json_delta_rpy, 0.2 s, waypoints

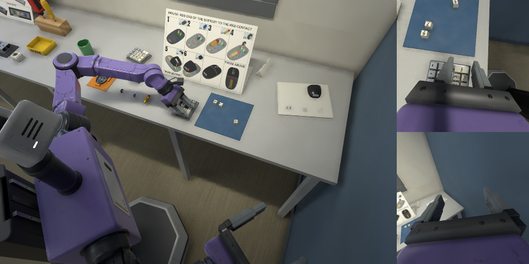R 411 -366 442, 100 3 -7, 3 -100 6, 94. L 492 236 48, 39 -54 -75, -81 -59 0, 44. Camera 281 -379 915, 19 49 -85, 88 -47 -6

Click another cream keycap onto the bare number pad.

{"right": {"position": {"x": 0.0, "y": 0.1, "z": 0.0}, "rotation": {"roll": 0.0, "pitch": 0.0, "yaw": -0.1}}, "left": {"position": {"x": 0.0, "y": 0.0, "z": 4.4}, "grip": 0.52}}
